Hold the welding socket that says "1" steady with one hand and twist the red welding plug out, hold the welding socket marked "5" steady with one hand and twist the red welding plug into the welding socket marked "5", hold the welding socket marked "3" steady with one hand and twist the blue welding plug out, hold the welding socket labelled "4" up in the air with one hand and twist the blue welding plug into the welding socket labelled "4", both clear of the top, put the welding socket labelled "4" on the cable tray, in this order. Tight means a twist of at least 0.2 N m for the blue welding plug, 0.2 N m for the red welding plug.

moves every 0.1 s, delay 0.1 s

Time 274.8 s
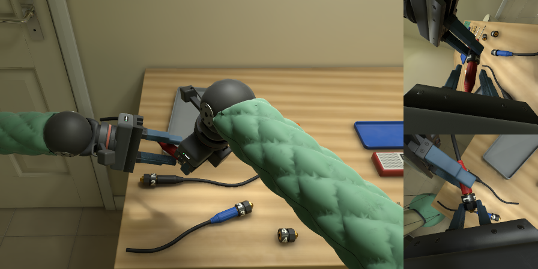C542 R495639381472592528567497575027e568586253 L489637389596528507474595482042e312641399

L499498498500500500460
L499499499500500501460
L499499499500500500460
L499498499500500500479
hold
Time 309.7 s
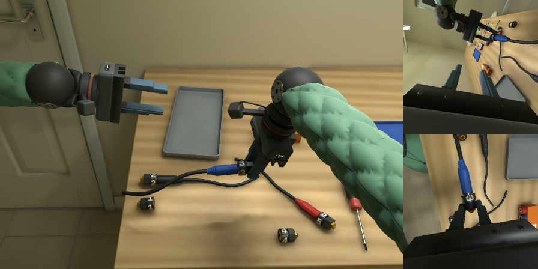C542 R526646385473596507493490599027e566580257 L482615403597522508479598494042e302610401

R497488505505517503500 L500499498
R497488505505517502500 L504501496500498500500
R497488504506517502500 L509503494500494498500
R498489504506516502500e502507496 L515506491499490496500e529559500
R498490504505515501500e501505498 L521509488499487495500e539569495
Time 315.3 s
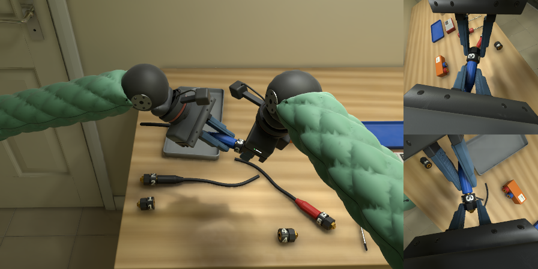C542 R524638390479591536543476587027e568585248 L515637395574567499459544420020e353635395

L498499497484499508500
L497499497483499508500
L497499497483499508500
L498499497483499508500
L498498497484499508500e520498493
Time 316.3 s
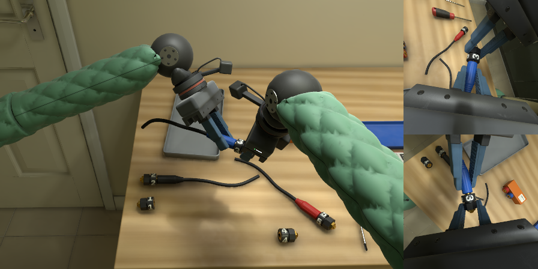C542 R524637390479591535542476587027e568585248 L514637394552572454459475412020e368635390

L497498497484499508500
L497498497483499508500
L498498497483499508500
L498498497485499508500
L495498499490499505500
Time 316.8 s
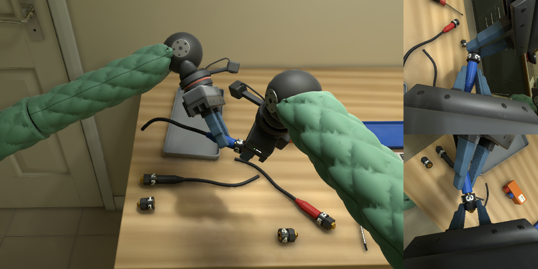C542 R524637390479591535542476587027e568585248 L514637393543561434467442425020e376637386

L493498500496500502500
L493498500499500501500
L496498499
hold
hold
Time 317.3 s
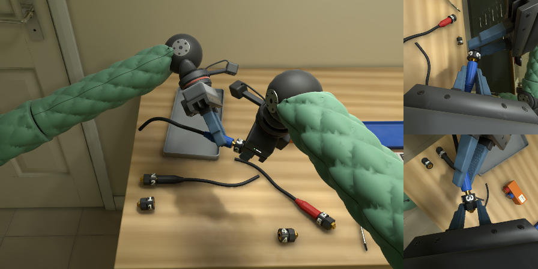C542 R524637390478591536543476587027e568585248 L512637393541556428471434431020e376638385

L494499501
L488498504
L478498507500502500500e493498504
L471498509499503500500
R498501498499497500500 L467499506497508501500e491497504
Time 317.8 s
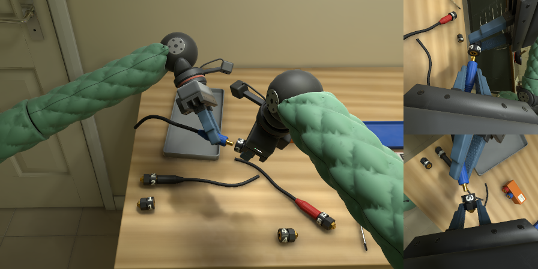C542 R524637390478591536543476587027e568585248 L508637395540556428470434432020e373639387

R498505497499494500500 L467502498495513502500e497490504
R500509495498490501500 L468503494494516503500e500485503
R500513493496486502500 L469503493494516504500e502481503
R499515493496484502500 L474503494495514504500e505482501
R499515494496483502500 L479501496496511502500e508492498
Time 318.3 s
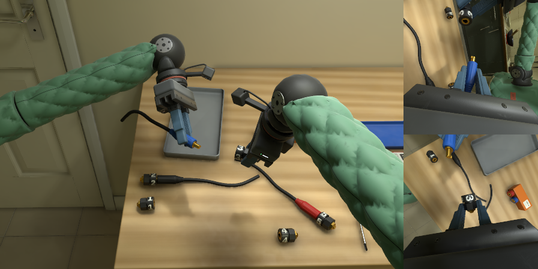C542 R524642389472592529530480593027e568586249 L491639395520550416459426446020e365634391

R499515493495483501500 L488500497498507501500e510498495
R500515493495483501500
R501516493495483500500 L499498498
R501516492495483500500
R500515492495483500500
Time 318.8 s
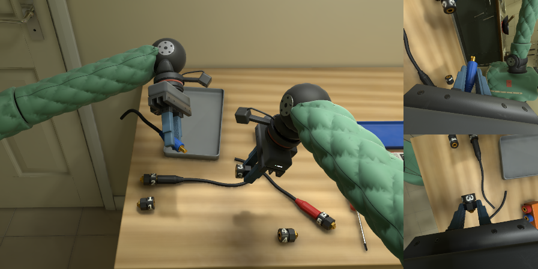C542 R525652386464593510498489599027e568584256 L485639394509548413455424454020e365632391

R501515493495483500500
R501516493495483499500
R502518494496485499500
R501523495497489499500
R501528495498492499500
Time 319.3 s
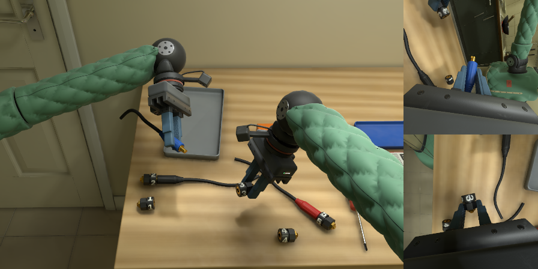C542 R526662382464593490467498594027e566582265 L485639394509548413455424454020e365632391

R500527497499496499500
R500525498
R499517499
R499507499
R499501499
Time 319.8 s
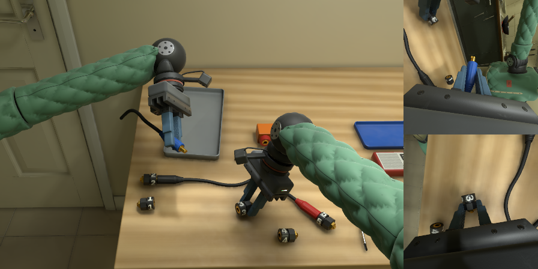C542 R527676382466593485460500592027e565583271 L486639394510548413455424454020e365632391

hold
hold
R499498499500500500520
hold
hold
hold
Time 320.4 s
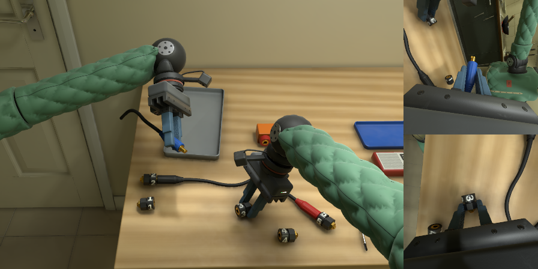C542 R527677382466593485460500592039e565583271 L485639394510548413455424454020e365632391

hold
hold
R499490499
R499482499
R501472497
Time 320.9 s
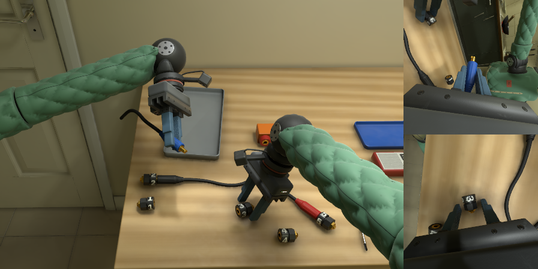C542 R527676382466593485460500592047e565583271 L486639394509548413455424454020e365632391

R505465495500502500500
R514468489500505500500
R524477483500509500500e506512477
R533488478500512500500e508522470
R539494474500513500500
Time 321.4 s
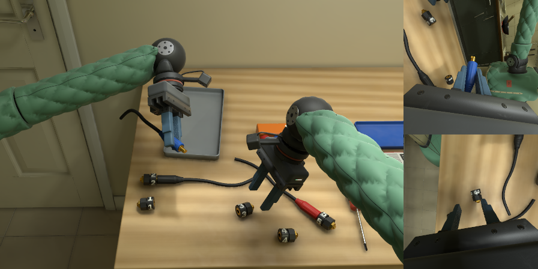C542 R533662377465593488467500595047e567585260 L485639394510548413455424454020e365632391

R538497474500513500500
R534496477500512500500
R524497483499509500500
R515498488499506500500
R507498494
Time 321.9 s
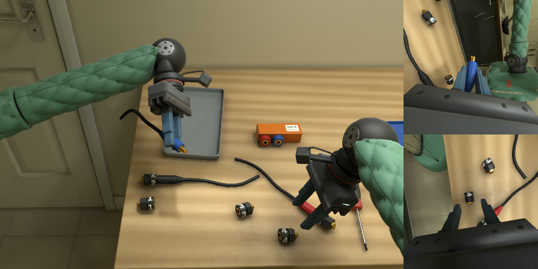C542 R552660366462593497490499599047e570601240 L485639394510548413455424453020e365632391

R502498497 L498498499
hold
hold
hold
R499498499 L499498499
R498500499
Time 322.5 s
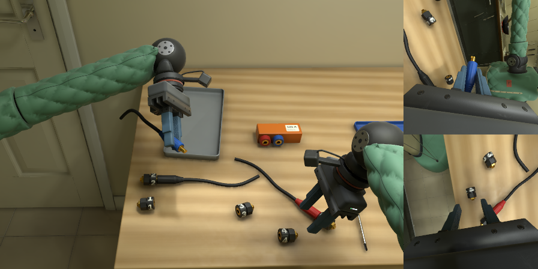C542 R555660364462593497492500600047e570603238 L485639394509548413455424454020e365632391

R494510499
R490521499
R488530499500499499500
R487533499
R490525499
